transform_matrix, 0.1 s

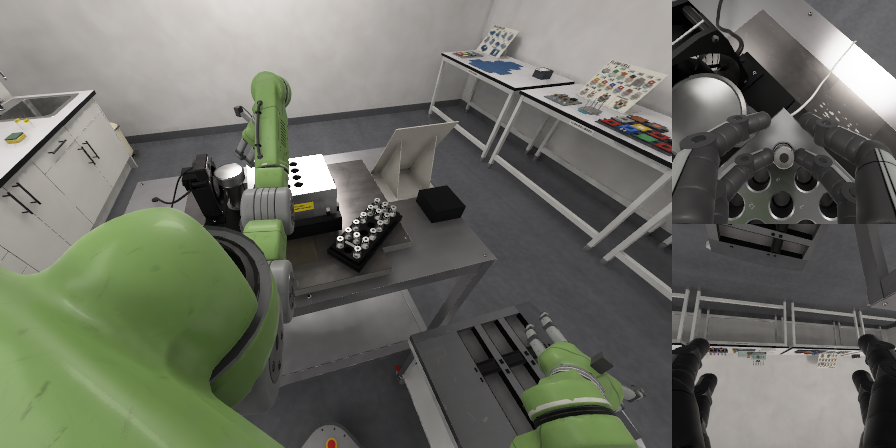R 500 -169 1178, 79 -22 -57, 28 96 0, 126, tips 18 -74 147, 18 74 147, -18 74 147, -18 -74 147. L 453 733 1238, -10 49 -87, 98 20 0, 24, tips 18 21 146, 18 -20 146, -18 -16 145, -18 17 146. Base. Head 42 46. Camera 93 56 1684, 52 46 -72, 67 -74 0
right matrix: -0.552 0.275 0.787 0.500 0.159 0.961 -0.224 -0.169 -0.818 0.001 -0.575 1.178; gripper: 0.126; thumb: 0.018 -0.074 0.147; index: 0.018 0.074 0.147; middle: -0.018 0.074 0.147; ring: -0.018 -0.074 0.147
left matrix: -0.170 0.980 -0.104 0.453 0.849 0.199 0.490 0.733 0.501 -0.005 -0.865 1.238; gripper: 0.024; thumb: 0.018 0.021 0.146; index: 0.018 -0.020 0.146; middle: -0.018 -0.016 0.145; ring: -0.018 0.017 0.146
base: 0.000 0.000 0.000
head: 0.732 0.803

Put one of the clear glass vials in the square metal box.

right matrix: -0.553 0.275 0.786 0.500 0.159 0.961 -0.225 -0.169 -0.818 0.001 -0.576 1.178
left matrix: -0.170 0.980 -0.104 0.453 0.849 0.199 0.490 0.733 0.501 -0.005 -0.865 1.242; gripper: 0.028; thumb: 0.018 0.022 0.146; index: 0.018 -0.021 0.146; middle: -0.018 -0.017 0.144; ring: -0.018 0.018 0.145
